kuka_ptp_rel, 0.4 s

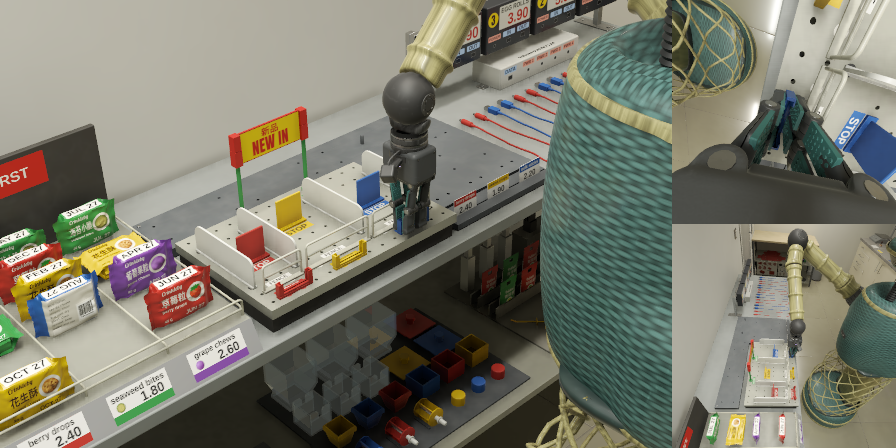R joints 125 16 50 129 -76 -49 8, 498 28 24, 0 0 -100, 100 -4 0, 10. Torso joints 614. Camera -571 1155 975, 64 -57 -52, -68 -73 -4

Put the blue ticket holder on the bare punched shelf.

PTP_REL {A1 -0.21, A2 -0.20, A3 -0.32, A4 -0.05, A5 -0.39, A6 0.33, A7 0.21}
GRIP(7.0)
